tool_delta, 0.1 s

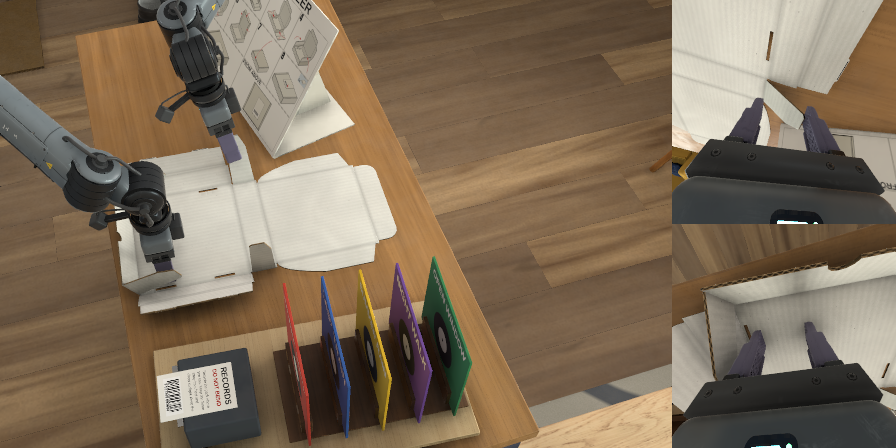R -302 1167 782, 0 100 0, -25 0 97, 56. L -200 1112 1017, 19 98 -7, -31 13 94, 57. Base. Camera 1181, 0 80 60, 100 -1 0

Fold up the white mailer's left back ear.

R501502510500500500500 L497468485497514503499 B500500500
